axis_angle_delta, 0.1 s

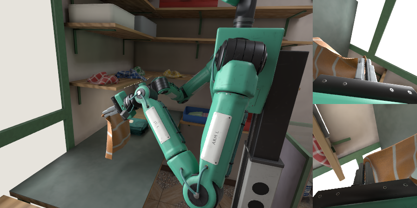R 567 -21 1130, 88 7 -47, -48 7 -88, 3. L 557 215 1127, 88 -2 -48, 48 12 87, 4. Base. Camera 145 830 1387, 28 -92 -28, -95 -31 5

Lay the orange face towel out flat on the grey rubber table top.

right position: 3.1 2.0 -1.6; rotation: -0.01 -0.98 -0.20 4.8; gripper: 0.4
left position: 3.0 2.3 -1.7; rotation: 0.12 -0.97 0.20 5.1
